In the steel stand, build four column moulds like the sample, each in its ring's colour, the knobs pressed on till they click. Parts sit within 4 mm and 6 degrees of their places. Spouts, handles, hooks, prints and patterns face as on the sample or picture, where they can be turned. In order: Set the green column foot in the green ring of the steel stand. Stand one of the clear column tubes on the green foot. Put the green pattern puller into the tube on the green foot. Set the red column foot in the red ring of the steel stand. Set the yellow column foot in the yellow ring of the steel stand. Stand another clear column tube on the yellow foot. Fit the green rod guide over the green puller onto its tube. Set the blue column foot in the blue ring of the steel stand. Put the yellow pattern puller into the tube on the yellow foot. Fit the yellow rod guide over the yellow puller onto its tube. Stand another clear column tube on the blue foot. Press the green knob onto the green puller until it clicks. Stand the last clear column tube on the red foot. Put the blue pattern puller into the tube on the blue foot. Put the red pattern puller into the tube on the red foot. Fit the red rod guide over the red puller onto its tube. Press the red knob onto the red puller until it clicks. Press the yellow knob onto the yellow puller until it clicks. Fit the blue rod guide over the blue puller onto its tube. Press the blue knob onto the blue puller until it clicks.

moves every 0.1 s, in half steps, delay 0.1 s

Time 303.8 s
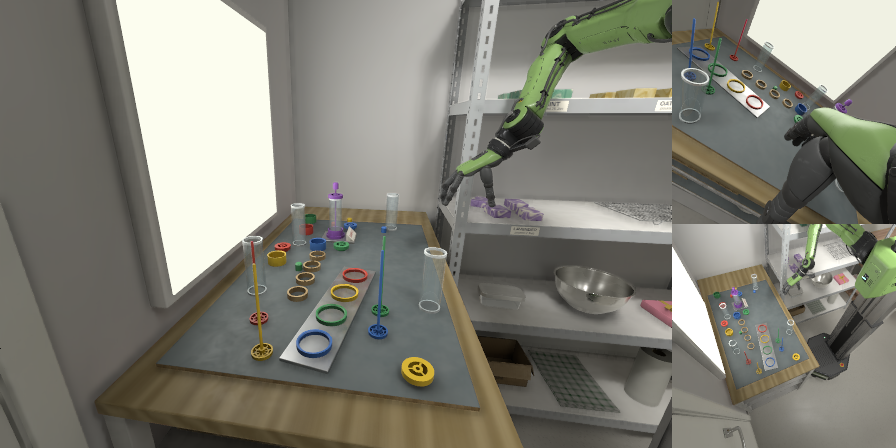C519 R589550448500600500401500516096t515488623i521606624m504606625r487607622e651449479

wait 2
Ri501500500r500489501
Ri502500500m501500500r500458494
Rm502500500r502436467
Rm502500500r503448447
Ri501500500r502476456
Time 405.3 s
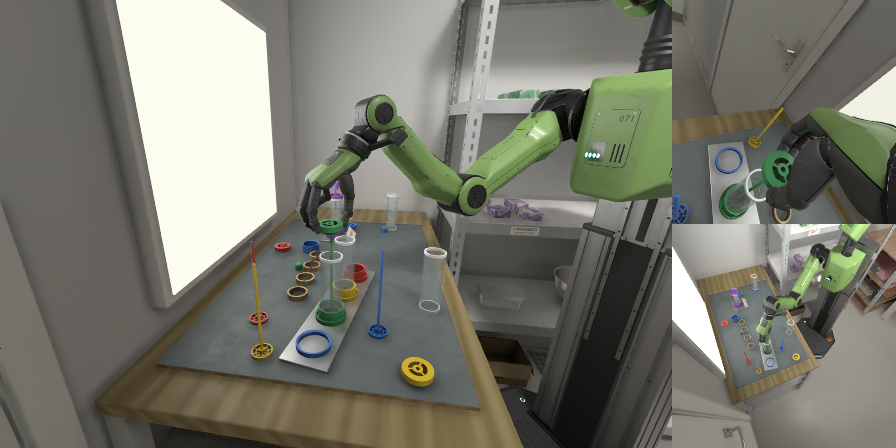C519 R498545387500600500412501452044t515516624i524575626m506576625r490543556e573539422

R504508499
R504512499
R502518498
R500528500
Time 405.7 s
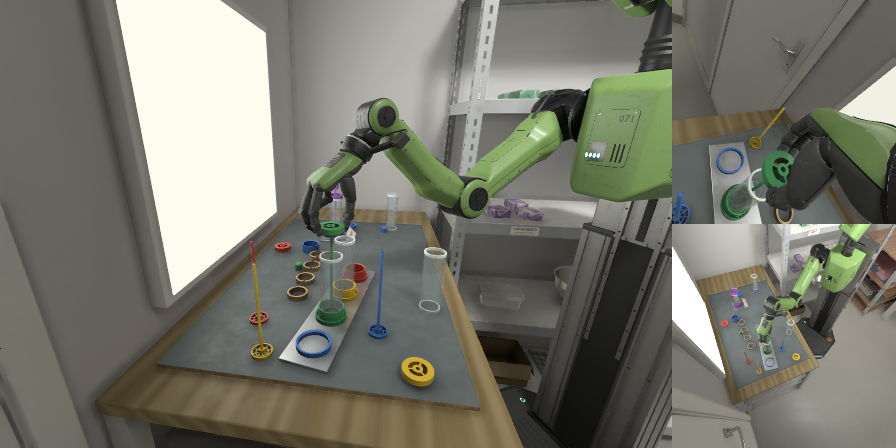C519 R498548387500600499412499452044t515516624i524575626m506576625r490543556e574541422

R500538500
R500542500
R500540500
R500534500
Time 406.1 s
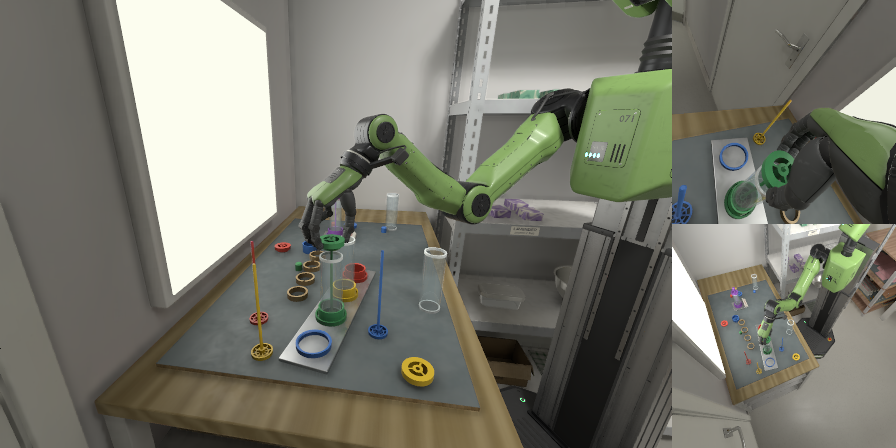C519 R498556387500600499412500452044t515516624i524575626m506576625r490543556e577546423

R500524500
R502512500
hold
hold
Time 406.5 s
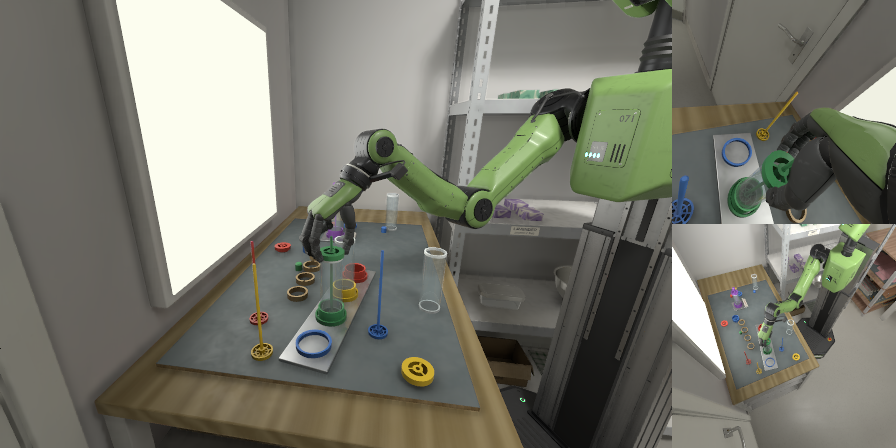C519 R498560387500600499412499452044t515516624i524575626m506576625r490543556e578547424

hold
Rt501507499i500497499m500496499
Rt501500500i500500501m500499500
Rt500498500i500502500m500502500
Rt500498500i500503500m500503500
Rt500497500i500504500m500504500
Rt500493500i500508500m500507500r500499502
Ri500508500m500507500r500499505
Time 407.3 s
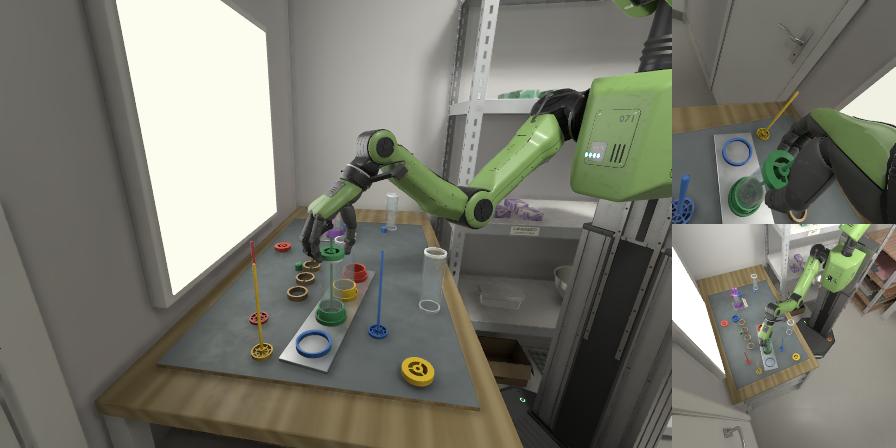C519 R499560387500600499412500452052t515513624i524580626m506580625r490543556e578547424

Rr500497506
Rr500498506
Rr500499505
R498482500
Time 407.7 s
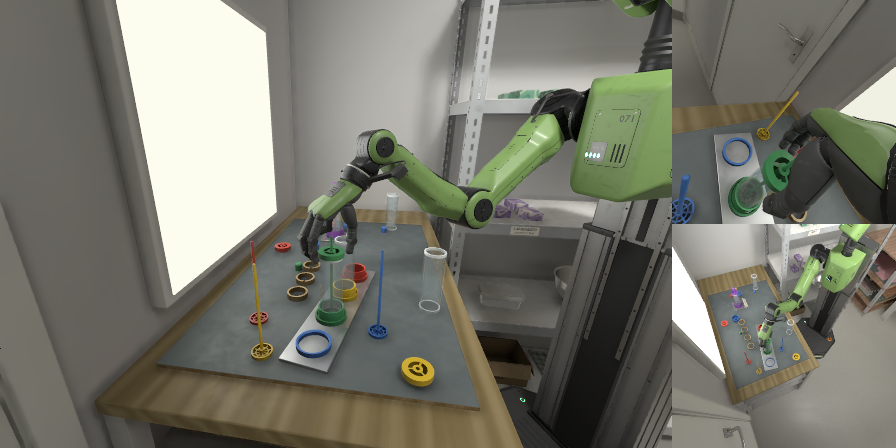C519 R499560387500600499412500452064t515507624i524587626m507586625r490540563e578547424

R498452500r500501502
R497432514502502500500
R493432535504506503500r500500501
R488456561504512503500
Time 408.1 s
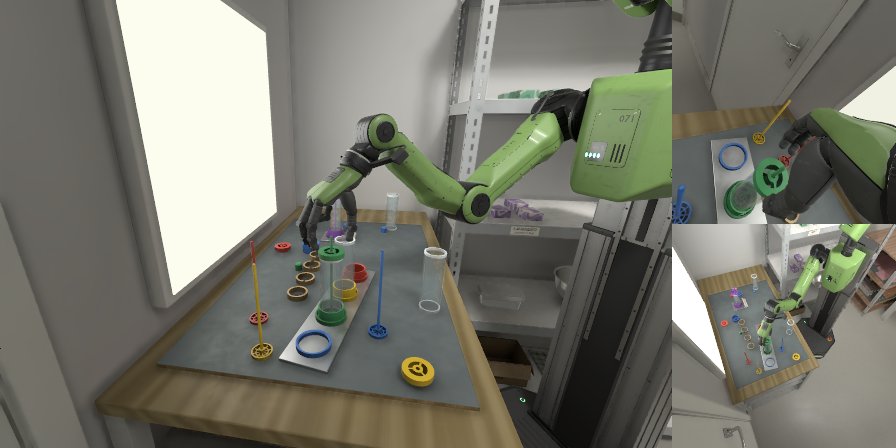C519 R498549389499600500412499453064t515507624i524587626m507586625r490540565e574542424

R483492582505516503500
R479522592508518502500
R479534594510518502500
R479536594510516500500
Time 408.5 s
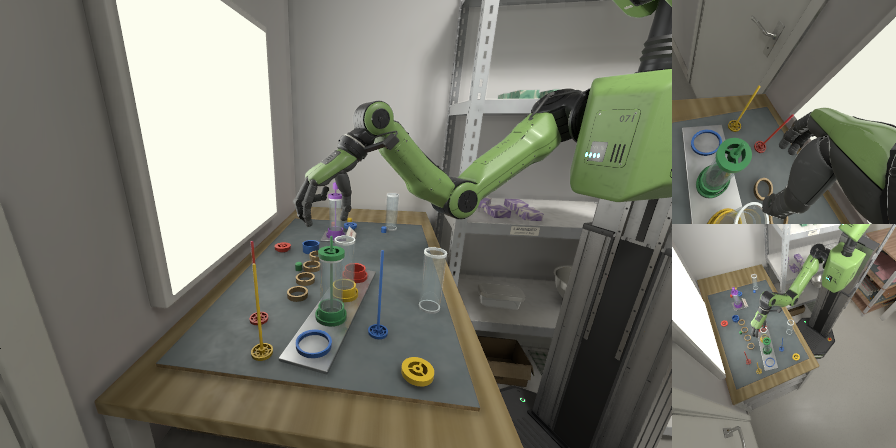C519 R494549407498600505406499465064t515507624i524587626m506586625r490540566e572545435

R479538594513516498500
R479538594513516498500
R479540592511516498500
R479540592510516500500
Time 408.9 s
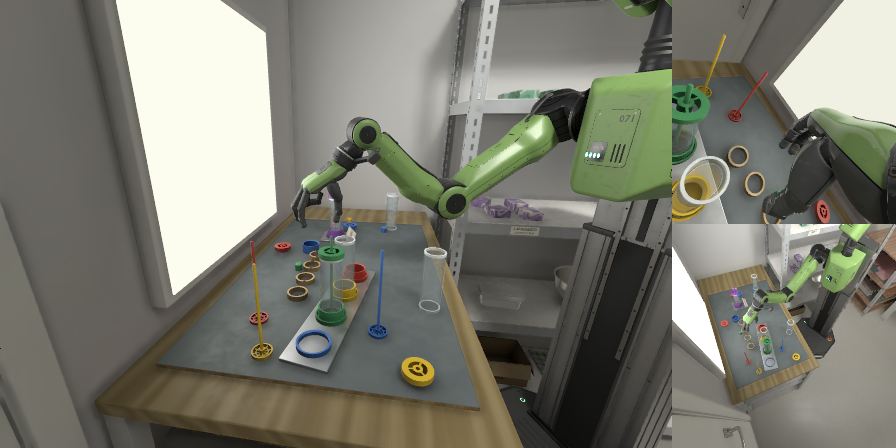C519 R489557428500599513403503476064t515507624i524587626m506586625r490540566e572547447

R479540594510514502500
R481540594510514500500
R481538592510514502500
R481540592509514504500
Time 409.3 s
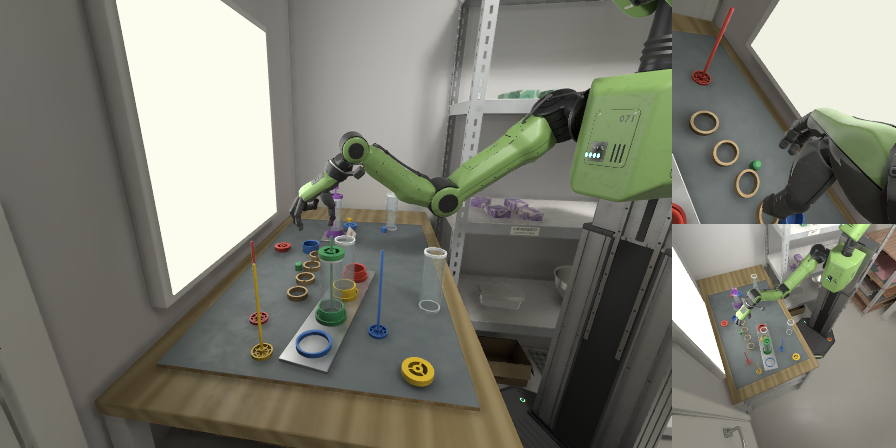C519 R485566448502598521401504488064t515507624i524587626m506586625r490540566e572549458

R481544592509514504500
R482548588507514504500
R483554584507512506500
R487562571505508503500
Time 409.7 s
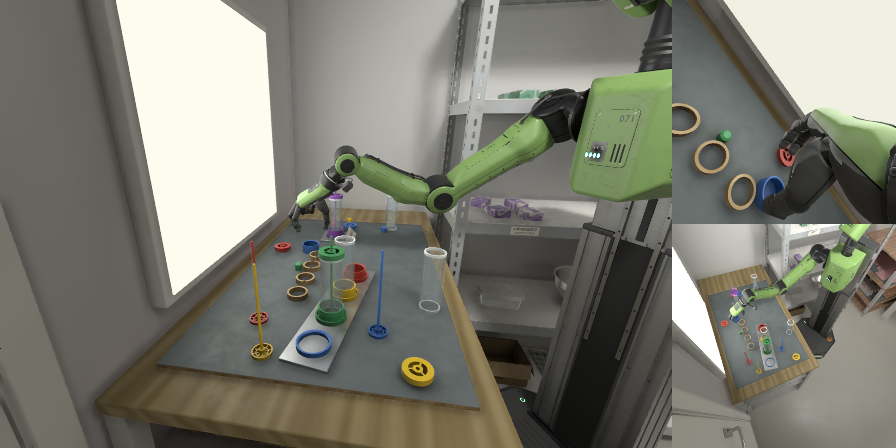C519 R481576468501596526400502499064t515507624i524587626m506586625r490540566e574549468

R492568547504504501500
R495552525504500503500
R500524510
R502504502
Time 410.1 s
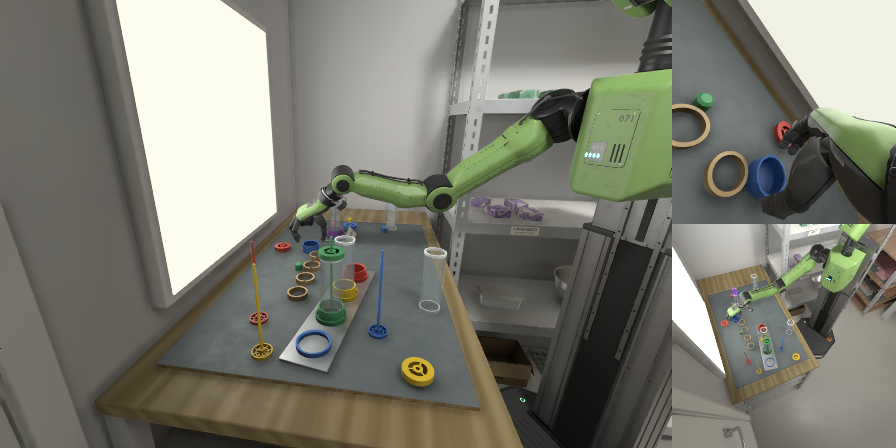C519 R479588477501596529400500501064t515507624i524587626m506586625r490540566e575550470

R500498498500500500500
hold
hold
hold
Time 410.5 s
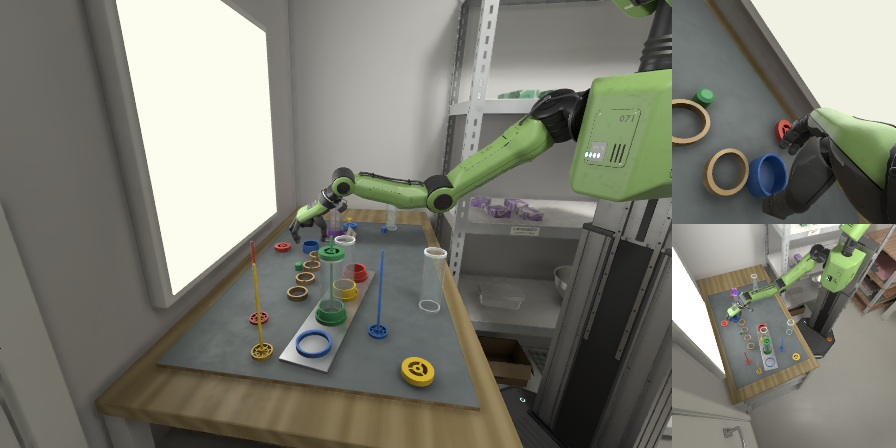C519 R479589477501596529400500501064t515507624i524587626m506586625r490540566e575550470

R502508500t500504500i500497500m500496500
R502518502502498500500t500505500i500496500m500495500
R500522500t500505500m500495500
R500520500500498500500t500505500i500496500m500495500
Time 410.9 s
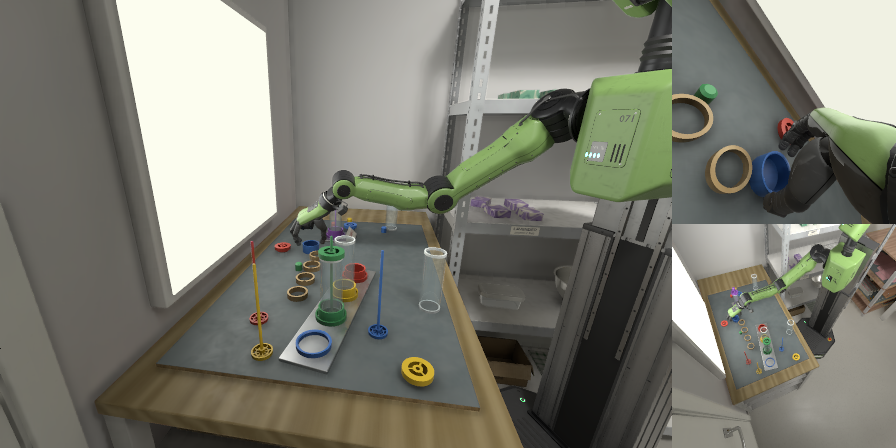C519 R479592477500596530400500500056t515511624i524583626m506582625r490540566e576551470

R500512500t500504500i500495500m500495500
Rt500504500m500495500
R500500498t500499500i500495500m500500499
Ri500495500m500501500
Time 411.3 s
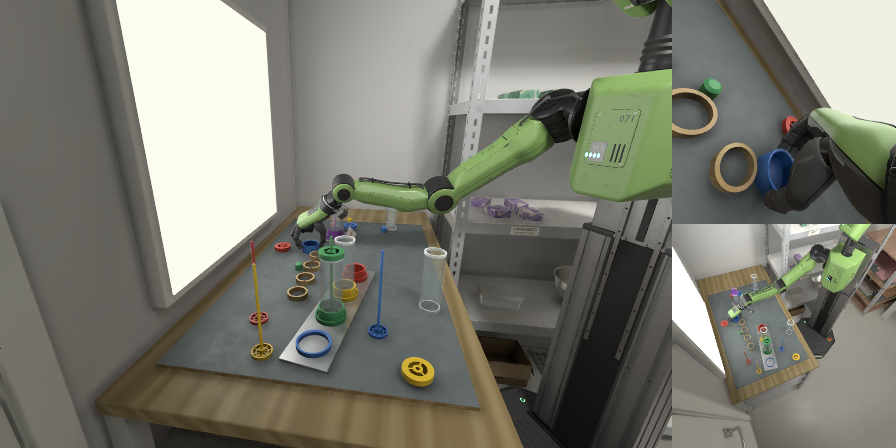C519 R479593477500596530400500499051t515513624i524579626m506578625r490540566e576551470

Rt500503500i500499500m500498500
Rt500512499i499497499m500494499r500500498
Rt501519498i499494499m500491498r500500497
Rt501519497i499492499m500491498
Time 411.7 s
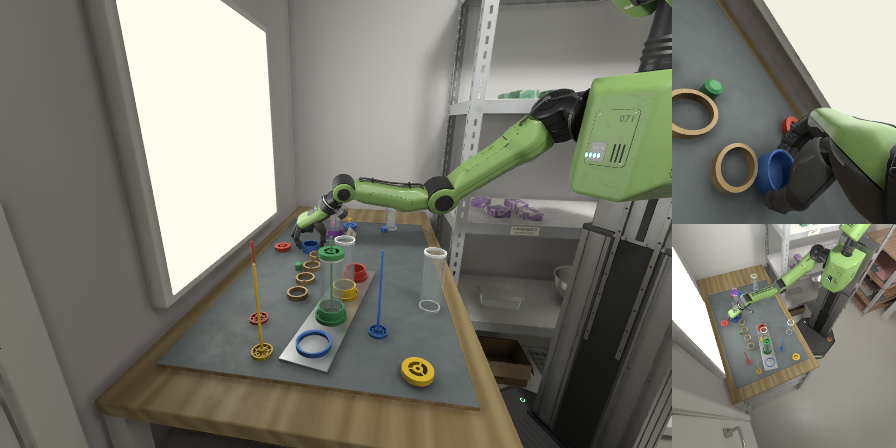C519 R479593477500596529400500499049t515514624i524578625m506577625r490540564e576551470

R500494500i499491499m500490498r500500497
R500470498500502500500t501518497i499490499r500500497
R501442494
R504422482r500500497
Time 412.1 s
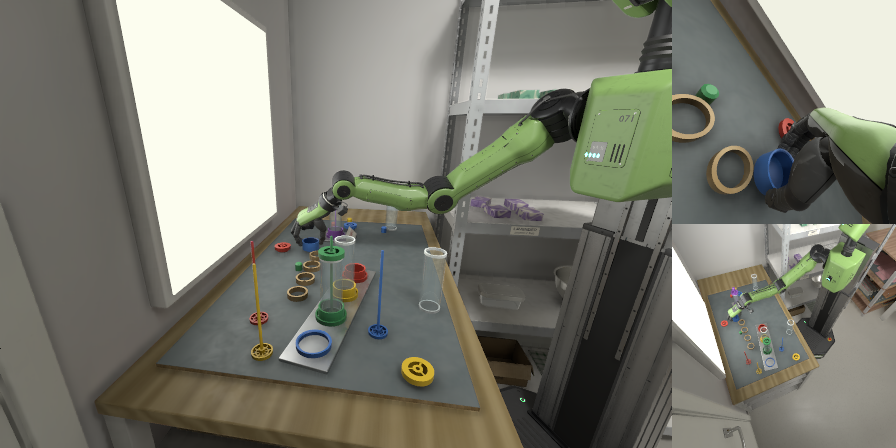C519 R479587477500596529400500500048t515515624i524578626m506577625r490540561e575550470

R508412473500498500500
R509412465500494500500r500501497
R510414461500492500500
R510414459500492500500
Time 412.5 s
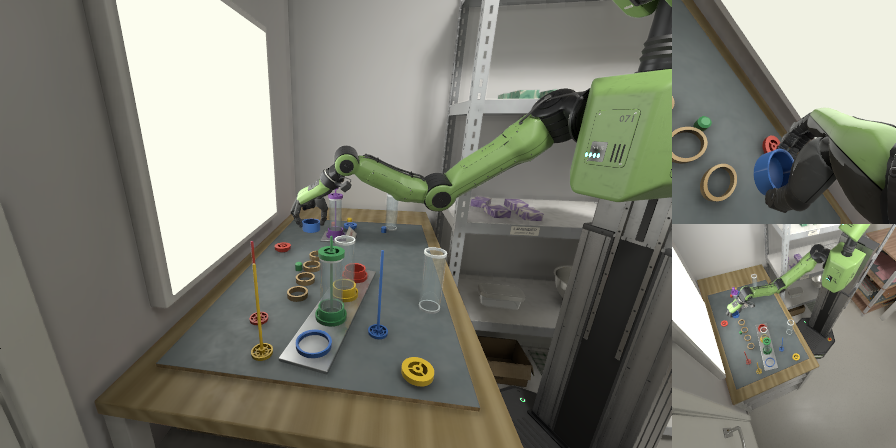C519 R481568470499596530400500497048t515515624i524577626m506577625r490541558e573548468

R513416458500490500500r500501499
R513416456500490500500
R511422457498490500500
R506452473500492500500r500501499
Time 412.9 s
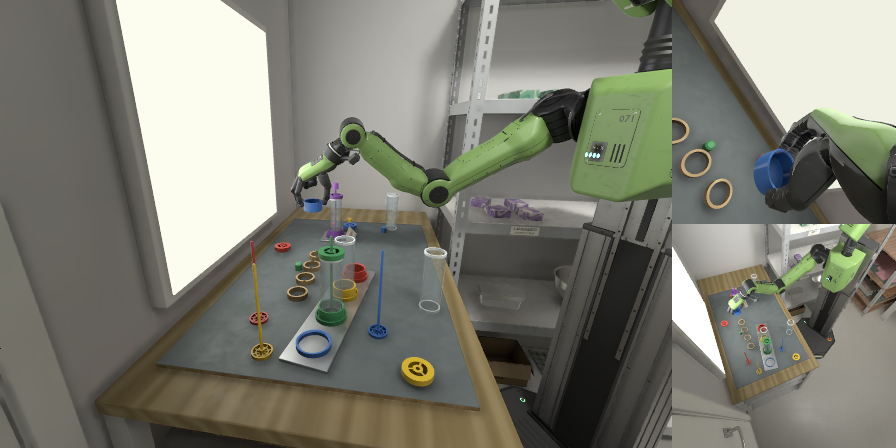C519 R483550460496596529401499489048t515515624i524577626m506577625r490542557e569543463

R502484490
hold
hold
hold
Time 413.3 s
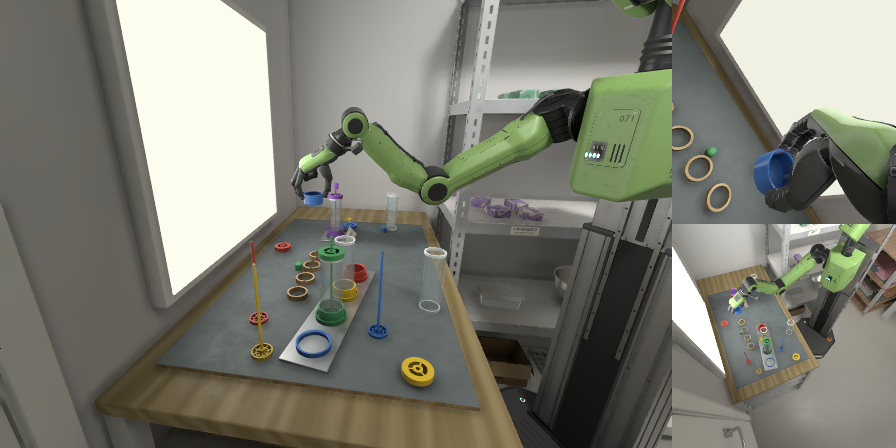C519 R484548459496596529401499487048t515515624i524577626m506577625r490543556e568542462

B500500504
B500500511
B500500520
B500500528
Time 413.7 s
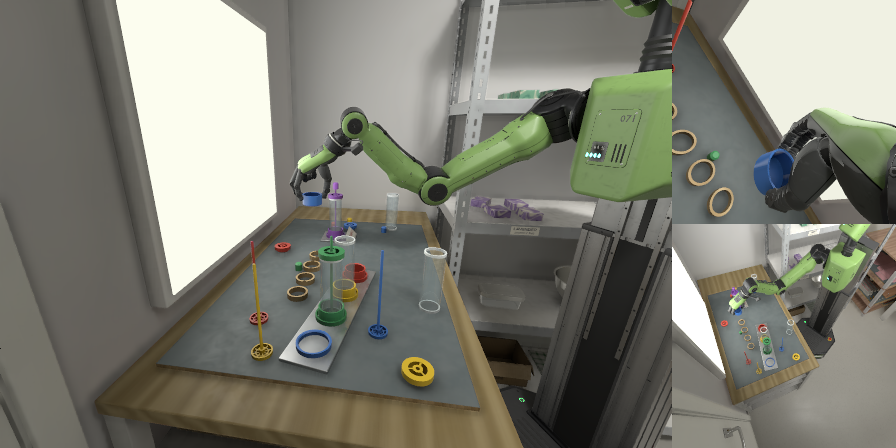C519 R482548454495596529401499484048t515515624i524577626m506577625r490543556e567542459

B500500535
R500500498 B500500541
R500500498 B500500548
B500500554
